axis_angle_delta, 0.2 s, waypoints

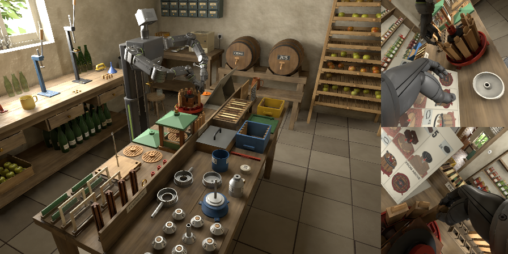R 506 31 169, 0 1 -100, 97 25 0, 11, tips 14 26 104, 22 49 106, 6 50 105, -9 36 47, -18 35 43. L 431 244 179, 0 0 -100, -48 88 0, 47, tips 12 -9 105, 20 -68 105, 5 -69 106, -8 -34 56, -18 -33 50. Base. Camera 1334 -1715 907, -41 78 -47, 89 46 -2

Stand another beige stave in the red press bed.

right position: 0.0 0.0 -1.2; rotation: -0.65 0.29 0.70 0.2; gripper: 0.0; thumb: 0.3 2.2 -0.8; index: -0.4 -1.3 -0.5; middle: -0.1 -0.9 -0.4; ring: 0.0 -0.1 0.0; little: 0.0 0.0 0.0
left position: 0.0 0.0 0.0; gripper: 4.7; thumb: 0.0 0.0 0.0; index: 0.0 0.0 0.0; ring: 0.0 0.0 0.0; little: 0.0 0.0 0.0
base: 0.0 0.0 0.0
